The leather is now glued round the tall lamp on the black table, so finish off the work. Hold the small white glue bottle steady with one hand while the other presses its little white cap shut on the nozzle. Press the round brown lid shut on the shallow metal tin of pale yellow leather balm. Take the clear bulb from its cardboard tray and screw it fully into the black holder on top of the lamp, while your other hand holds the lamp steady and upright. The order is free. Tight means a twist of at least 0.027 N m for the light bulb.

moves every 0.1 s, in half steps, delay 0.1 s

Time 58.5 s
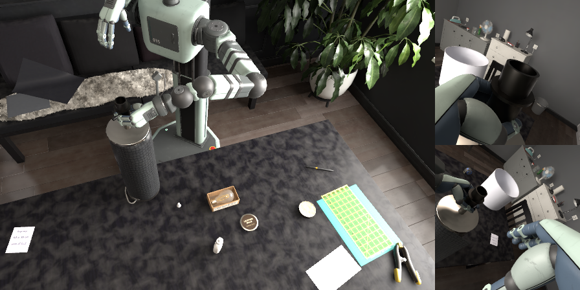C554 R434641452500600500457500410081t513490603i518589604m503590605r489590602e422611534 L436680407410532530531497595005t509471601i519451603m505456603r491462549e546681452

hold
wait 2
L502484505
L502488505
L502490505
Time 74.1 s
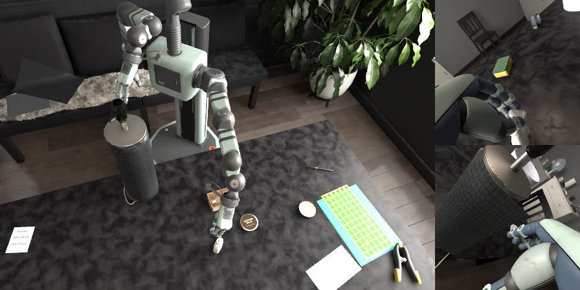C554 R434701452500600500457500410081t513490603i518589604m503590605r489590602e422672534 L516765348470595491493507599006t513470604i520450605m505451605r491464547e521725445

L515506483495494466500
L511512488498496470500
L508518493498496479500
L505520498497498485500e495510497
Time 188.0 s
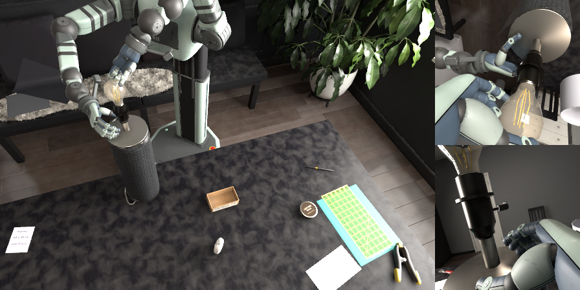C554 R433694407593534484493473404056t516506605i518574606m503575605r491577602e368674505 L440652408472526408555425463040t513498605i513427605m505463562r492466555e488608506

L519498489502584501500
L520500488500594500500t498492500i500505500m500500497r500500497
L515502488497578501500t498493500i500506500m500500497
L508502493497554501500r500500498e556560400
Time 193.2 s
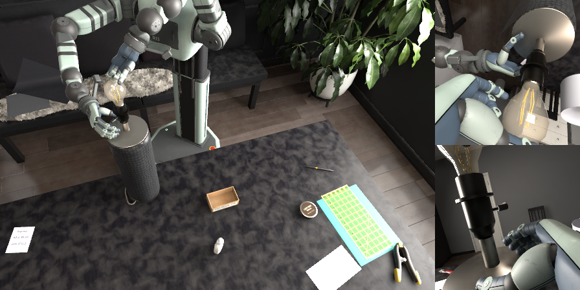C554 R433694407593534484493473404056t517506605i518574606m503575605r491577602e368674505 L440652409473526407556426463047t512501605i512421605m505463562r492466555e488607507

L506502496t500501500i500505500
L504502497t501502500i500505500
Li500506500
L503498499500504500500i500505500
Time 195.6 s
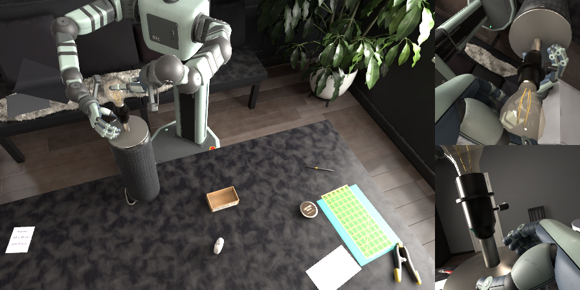C554 R433694407593534484493473404056t516506605i518574606m503575605r491577602e368674505 L443653405403526501480426436040t513499605i512429605m505463556r492465550e511647450

L504496506500498500500
L501496507498486499500t500501500i500499500
L499496511498474499500t500502500i500499500e515482510
L498496513500468500500t500503500i500497500
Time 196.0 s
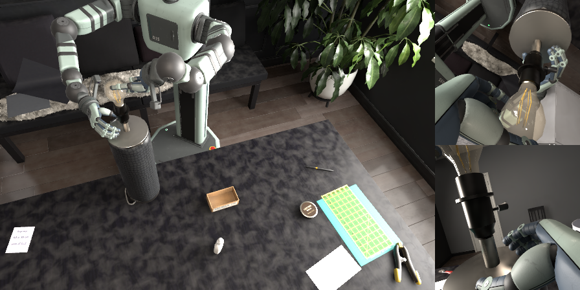C554 R433694407593534484493473404056t517506605i518574606m503575605r491576602e368674505 L444652405404526494484425436042t513500605i511427605m505463556r492465550e513645450

L494500512502468501500i500497500
L493502514501472498500t500501500i500498500
L494502515501476498500t500499500e476440537
L496502516501478498500i501496500m500500503r500501503e474432550
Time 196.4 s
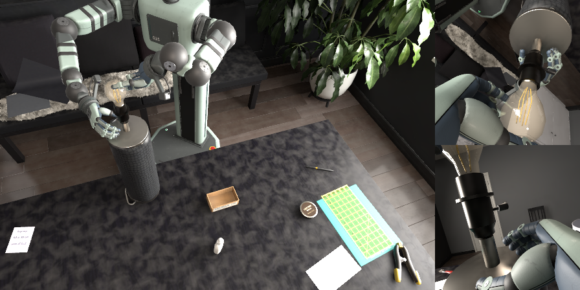C554 R433694407593534484493473404056t517506605i518574606m503575605r491576602e368674505 L443652407408527472499426433046t513502605i511424605m505463556r492465550e512634458

L499500511502476501500m500500505r500501504e474434556
L500500509500476500500m500500505r500501504e474444554
L499500506500476500500r500500503
L499502506500476500500i500499500m500500502
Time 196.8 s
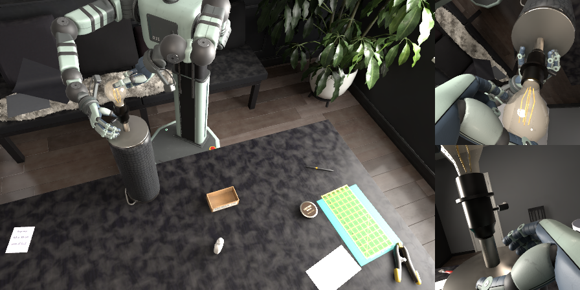C554 R433694407593534484493473404056t516506605i518574606m503575605r491577602e368674505 L443652408414526456511426434047t513501605i512421605m505463561r492466554e507620470

L499502506500476500500
L496500507500478500500
L490500511501462498500
L484500514501432498500
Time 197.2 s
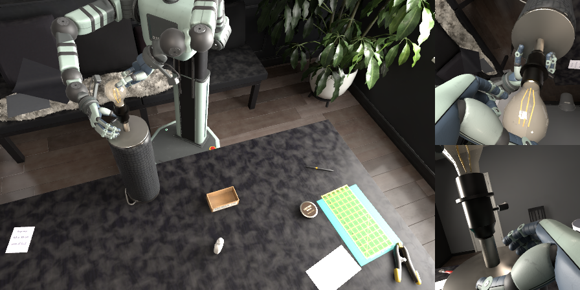C554 R433694407593534484493473404057t517505605i518574606m503575605r491576602e368674505 L442652408425527439525426437047t513501605i512420605m505464562r492466555e500613482

L480500517498412499500
L481500511498414499500e409494615
L486502502500436500500e443504572
L493502496500468500500e476504530
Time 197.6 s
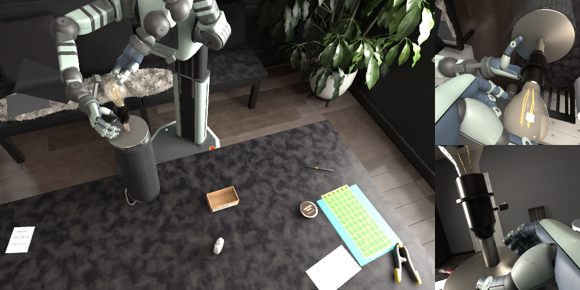C554 R433694408593534484493472404056t516506605i518574606m503575605r491577602e368674505 L440652409469526408554426461047t512501605i512420605m505464562r492466555e483609506

L502502496500490500500
hold
hold
hold
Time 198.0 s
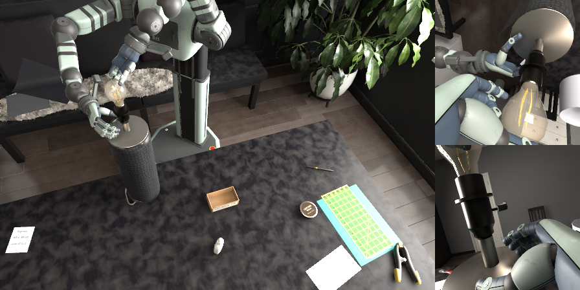C554 R433694407593534484493473404057t516505605i518574606m503575605r491576602e368674505 L440652408474526407556426463047t512501605i512420605m505464562r492466555e483610507

hold
L503500499
L504500497
hold
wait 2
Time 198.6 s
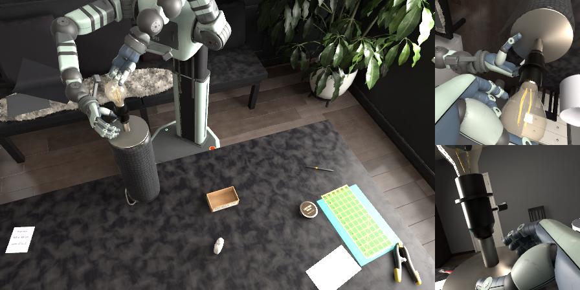C554 R433694407593534484493473404057t516505605i518574606m503575605r491576602e368674505 L440652408474526407556426463047t512501605i512420605m505464562r492466555e483610507

L504500500t500498500i500503500
L505500498t500497500i500505500e511498492
Lt500497500i500505500e516496490
Lt500497500i500505500
L500500500t500502500i500505500
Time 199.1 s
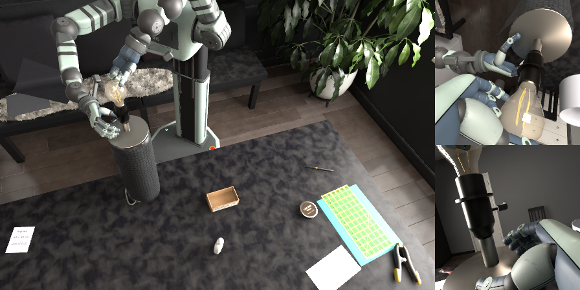C554 R433694407593534484493473404057t516505605i518574606m503575605r491576602e368674505 L441652408474526407556426463042t512499605i512426605m505464562r492466555e485609506

L500500500500504500500i500505500
L505500498500530500500t500501500i500501500
L513498496500560500500t500494500i500504500m500500499r500500499
L518500491500584500500t500491500i501506500m500500497r500500497
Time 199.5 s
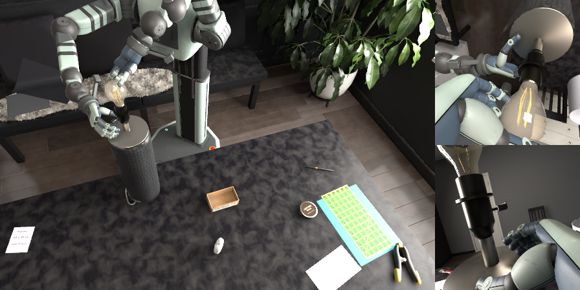C554 R433694407593534484493473404056t516506605i518574606m503575605r491577602e368674505 L440652408455526415546425452042t513501605i512429605m505463562r492466555e492608499

L520502488500594500500
L517502489499576502500t500491501i501507500m500500497r500500498
L511502492499550502500m500500497r500500498e559552407
L503500499500536500500t502491501r500500498e546550427
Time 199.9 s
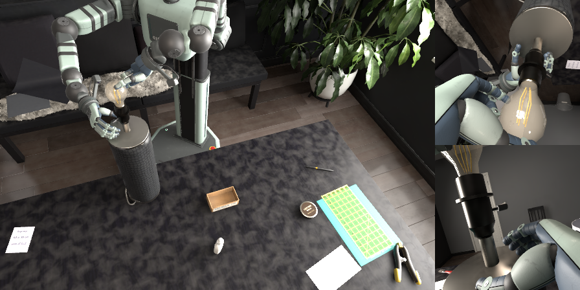C554 R433694407593534484493473404057t517505605i518574606m503575605r491576602e368674505 L442653406419526447518426436040t511499605i512430605m505463559r492466552e505615478

L503500499501532498500m500500497r500500498
L503500495500530500500
L501502494500532500500r500499498
L499502493500532500500e513592430
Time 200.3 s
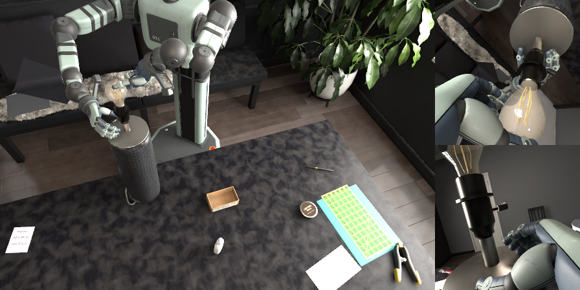C554 R433694407593534483493473404057t516505605i518574606m503575605r491576602e368674505 L442653407408526471500426433039t513499605i512430605m505463555r492466550e514631460

L503502490500530500500
L501500494500530500500
L500500496501530498500
L499502497501530498500
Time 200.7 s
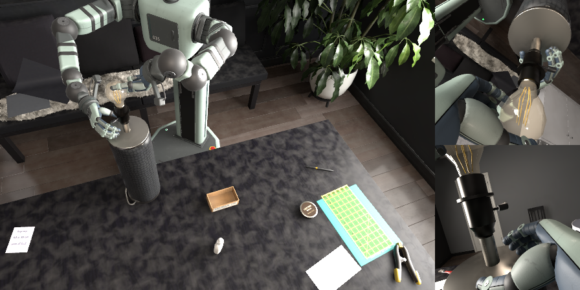C554 R433694407593534483493473404056t517506605i518574606m503575605r491577602e368674505 L443653405404526492485425435039t512498605i512429605m505463555r492465549e514645451

L496502503503520499500
hold
hold
hold
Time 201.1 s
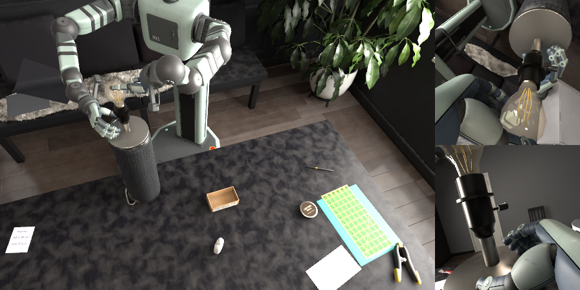C554 R433694407593534483493473404056t517506605i518574606m503575605r491577602e368674505 L444653405403526500480425437039t511498605i512429605m505463555r492465549e511647450

L495500504t501497500i500504500
L498500504t500501500i500501500
L500498504i500499500
L502498505500496500500t500501500
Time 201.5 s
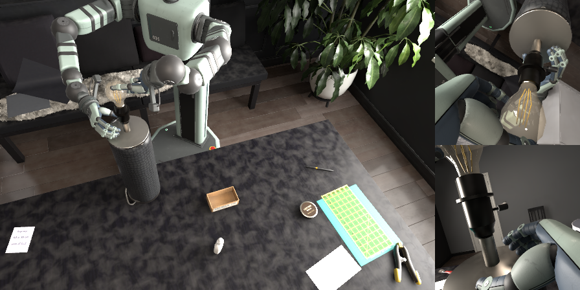C554 R433694407593534484493473404056t517506605i518574606m503575605r491576602e368674505 L444653405403526500480426436041t511499605i512428605m505463555r492465549e511647450

L498496508498478499500t500501500i500499500
L495498511498462499500t500502500i500499500e518464518
L497498514500462500500t500503500i500497500e503462520
L494500515502472501500t500502500e488462523
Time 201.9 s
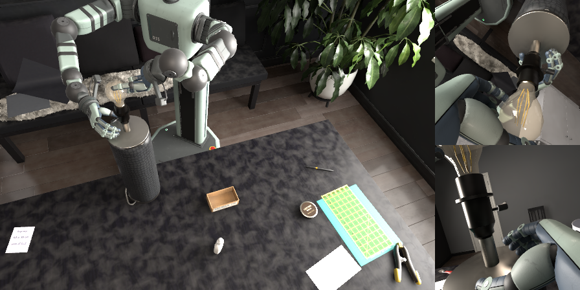C554 R433694407593534483493473404057t517505605i518574606m503575605r491576602e368674505 L444652405406526480493425434044t511501605i512425605m505463555r492465549e514641453

L493502514503478499500t501500500i500498500e482452531
L492504516503480499500t501499500i501498500m500500502r500501502e475438544
L498500513500478500500i501496500m500500504r500501504e474432556
L502498510500476500500m500500505r500501505e475436561
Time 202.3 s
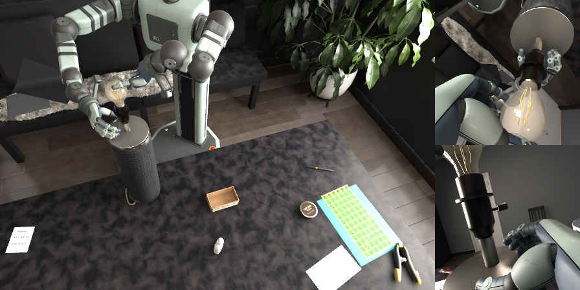C554 R433694407593534484493473404057t517505605i518574606m503575605r491576602e368674505 L443652407410526465504426433046t512501605i513422605m505464557r492466551e510627463

L496500507500466500500m500500504e471432575
L488504505500454500500m500500503r500500502e460434587
L491504504498464499500r500500502
L498502504498484499500
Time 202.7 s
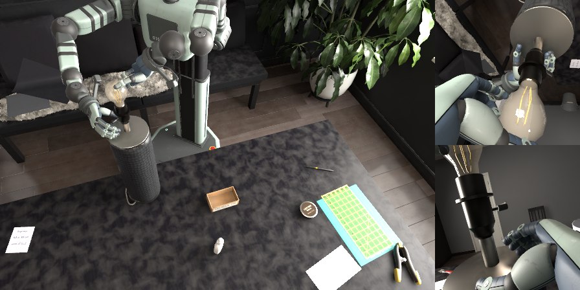C554 R433694407593534484493473404056t517506605i518574606m503575605r491576602e368674505 L442652407421526444521426436046t512501605i513420605m505464561r492466554e505616476

Lt501501500m500500501
hold
hold
hold
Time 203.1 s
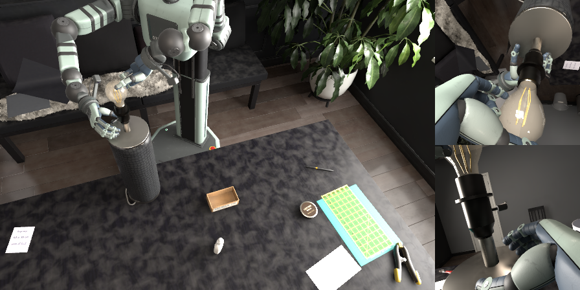C554 R433694407593534484493473404057t517505605i518574606m503575605r491576602e368674505 L442653407423526442522425437047t513502605i513420605m505464562r492466555e503614480

hold
L500498504
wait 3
L502500501500498500500t500498500i500503500
L503500499t500496500i500505500
Li500505500
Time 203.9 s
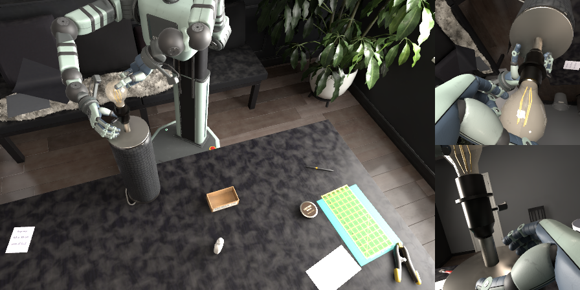C554 R433694407593534484493473404057t517505605i518574606m503575605r491576602e368674505 L442653407423526441523425437046t513501605i513421605m505464562r492466555e503614480

L502502501t500496500i500505500
Lt500501500i500505500
L499500502502504501500i500505500
L500500500503522499500t500498500i500501500
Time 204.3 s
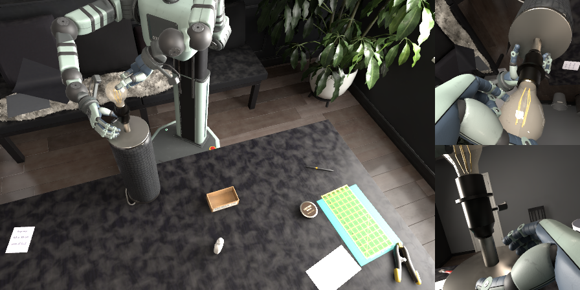C554 R433694407593534484493473404057t517505605i518574606m503575605r491576602e368674505 L443653407423526441523426437042t512500605i513428605m505464562r492466555e503614479

L503500495500540500500t500492500i500504500m500500499r500500499e549560413
L506502492500542500500t500491501i500506500m500500497r500500497
L505502494500536500500t500490501i500507500e538580416
L500502496498532499500m500500497r500500498e527582426
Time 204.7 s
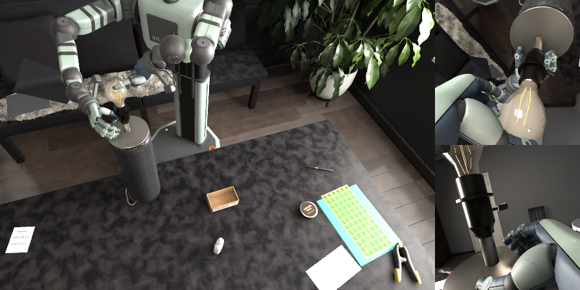C554 R433694407593534484493473404057t517505605i518574606m503575605r491576602e368674505 L443653406411527462506426433040t512499605i512429605m505464560r492466553e512627463

L498502495497528501500i501507500m500500497r500500498
L501502494500528500500r500500498
L502502492500536500500m500500497r500500498
L502502492500542500500
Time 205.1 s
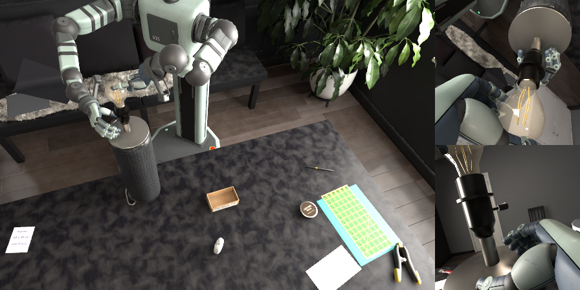C554 R433694407593534483493473404056t517506605i518574606m503575605r491577602e368674505 L443653406406526479494425434039t512498605i512429605m505464557r492466551e515639454

L501502498503534499500t502493500m500500498r500499498
hold
L495502506
hold
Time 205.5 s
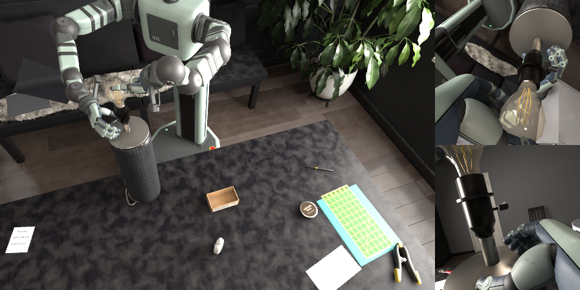C554 R433694407593534483493473404056t517506605i518574606m503575605r491577602e368674505 L444653405403526500480426436039t511498604i512429605m505464555r492465549e510648449

hold
hold
R499500502500500500500
hold
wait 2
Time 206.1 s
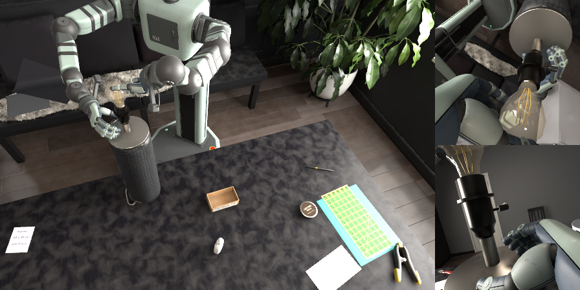C554 R434693407593534483493472404056t516506605i518574606m503575605r490577602e368674505 L444653405403526500480426436039t511498604i512429606m505464555r492465549e510648449

R499500502
hold
Lt504493501m500499499r499499499
hold
Ri500501500 Lt503494501i500506500
R498502504t497498500i500502500m500501500r500501500 Lt501497500i500503500
R498504504504498502500t497495500i500504500m500503500r500503500 L497500505t499500500i500499500m500501501r501501501
Rt497493500i500505500m500505500r499504500 Lt499501500
R498500504t497492500i500504500r499504500 L502498505
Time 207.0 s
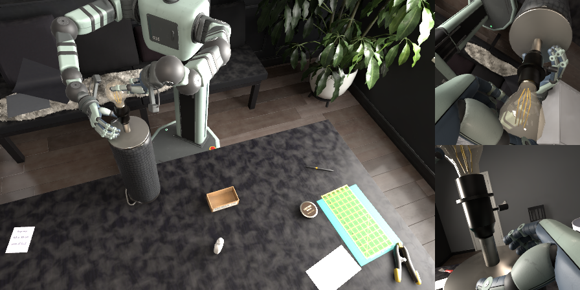C554 R433694407592535485494474404061t516505605i518578606m503578605r490579602e368673505 L444653405403526500480426436041t512499605i512427605m505463555r492465549e510648449

R500492504t496492499r499503500 L512496506t499501500i500499500
R500482504t495492499r499502500 L529492506t500502500i501498500
R496472503t494493498 L548492507506492501500t500506500i500493500m500500501r500500501
R490466502t498498499 L564494506513482500500t501508499i501489500m500500504r500501504
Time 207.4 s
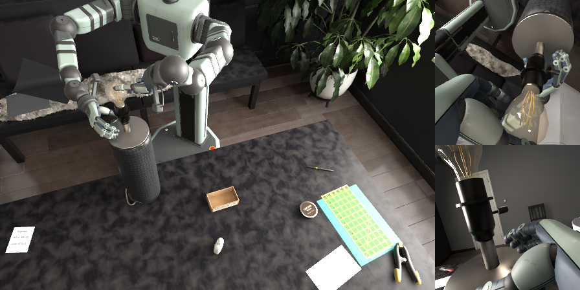C554 R433692407592535485494474404071t513497605i518580606m503580605r489581602e368672505 L447652405404526500480426435044t511501605i512426605m505464555r492465549e513647450

R475466501t500501500 L563504505523470498500t501508499i500488499m500500505r500501505
R458470503t502502501r500499500 L550514503532462499500i501492498m500500505
R439476505 L535520502537460499500m500500504r500500503
R427480506t501501500 L524520501538460497500
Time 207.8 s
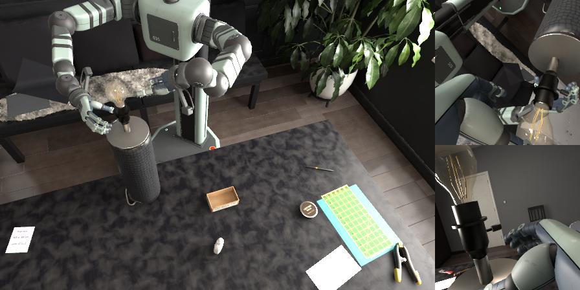C554 R427685406592535485494474404071t512497605i518580606m503580605r489581602e367669506 L460654404406528483497440420058t512510603i513414605m505464560r492466554e527646452

R422482507t500501500 L517518502540462496500
R422486507 L513518500543464495500i500496499
R430490505 L509518500544468493500
R436492503 L507516499545470491500
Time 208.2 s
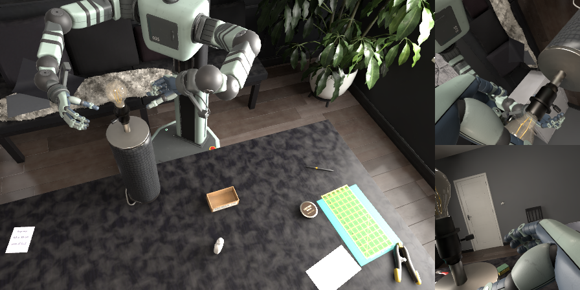C554 R409682407592535485494474404070t513498605i518580606m503580605r489581602e363669510 L464659402415541467521470407059t512510603i513413604m505464562r492466555e535644456

R444494500 L504514497547470492500
R453496500 L499514497548472493500
R465498502 L496514498548472493500
R474498502 L496512498548474493500
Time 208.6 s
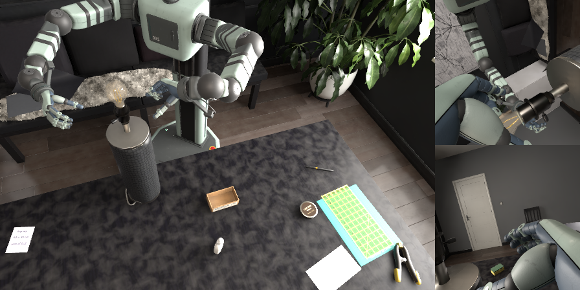C554 R400681406592535485494474404070t513498605i518580606m503580605r489581602e362670510 L465662401423555467538498407060t512510603i513412604m505464562r492466555e537645456

R485498503 L496510498548476493500
L495510497548476493500
L496510495549476492500
L494510495551476492500
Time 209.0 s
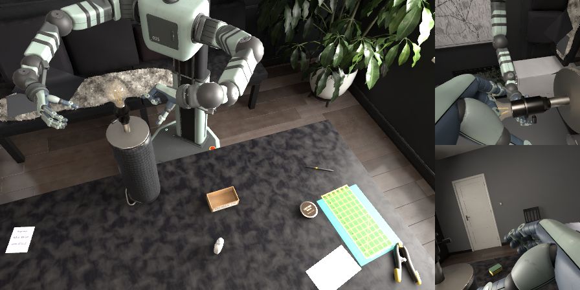C554 R397681406593535485494474404070t513498605i518580606m503580605r489581602e363670510 L464665400432569476555526420060t512510603i513412604m505464562r492466555e537648454

L493512496550478494500
L491512495550478494500
L491510495550478494500
L491510495551478492500
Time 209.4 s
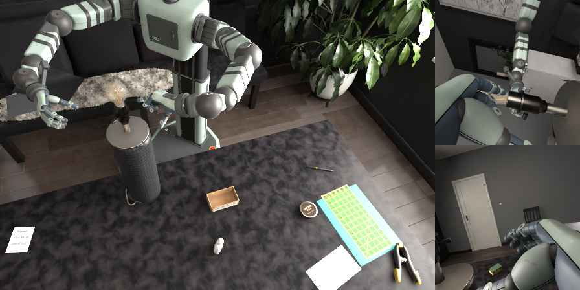C554 R397681406592535485494474404070t513498605i518580606m503580605r489581602e363670510 L462669398439579496569551449060t512510603i513412604m505464562r492466555e536654452

L491512495551480492500
L491512495550480494500
L491514495550478494500
L491514495551478492500
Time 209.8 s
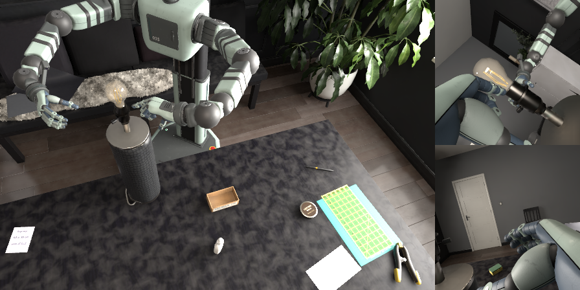C554 R397681406593535485494474404070t513498605i518580606m503580605r489581602e363670510 L461671397442580515577560477060t512510603i513412604m505464562r492466555e535657450

L491514495551480492500
L489514495553480493500
L488516494553482493500
L488516494551482492500
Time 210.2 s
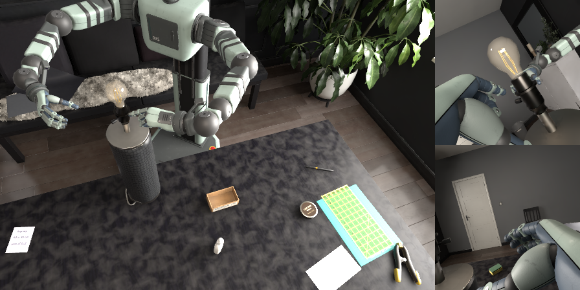C554 R397681406592535485494474404070t513498605i518580606m503580605r489581602e363670510 L459675396442572538581557516060t512510603i513412604m505464562r492466555e534661449

L487518495551482492500
L487518495551482492500
L487520495553482493500
L485520494553484493500
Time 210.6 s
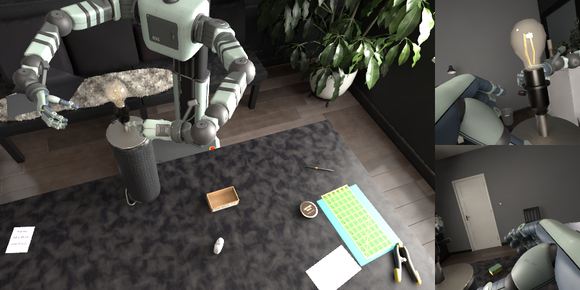C554 R397681406592535485494474404070t513498605i518580606m503580605r489581602e363670510 L456678394439557555579540546060t512510603i513412604m505464562r492466555e532665447

L485524494551486492500
L483526494551486492500
L482524495548488493500
L484522496544490493500
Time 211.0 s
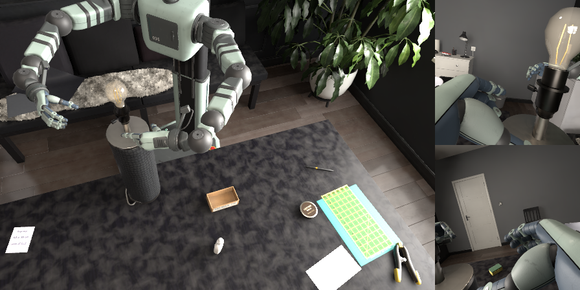C554 R397681406592535485494474404070t513498605i518580606m503580605r489581602e363670510 L453683392436537567575515564060t512510603i513412604m505464562r492466555e529670446

L488518501535494493500
L492512503523496494500
L494504504513498497500
L498500504
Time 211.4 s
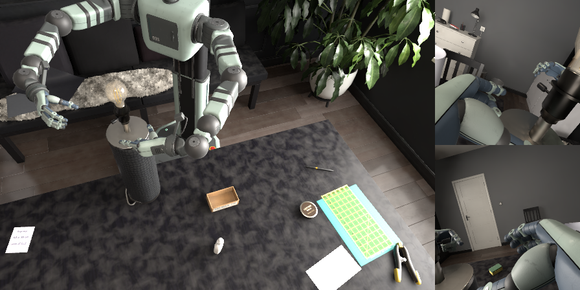C554 R397681406593535485494474404070t513498605i518580606m503580605r489581602e363670510 L451686392435527571574500568060t512510603i513412604m505464562r492466555e527671445

hold
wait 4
R497498505 L499498506
hold
hold
